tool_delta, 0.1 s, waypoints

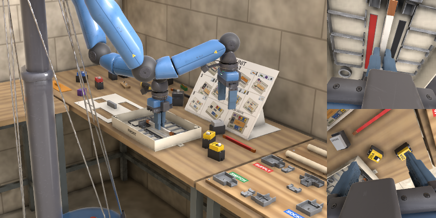R 239 658 1842, 0 100 0, 25 0 -97, 94. L -14 814 1977, 0 100 0, -80 0 -59, 9. Base. Camera 850, 0 35 94, 100 0 0

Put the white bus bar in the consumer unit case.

R500500500 L500500507500500500491 B500500500
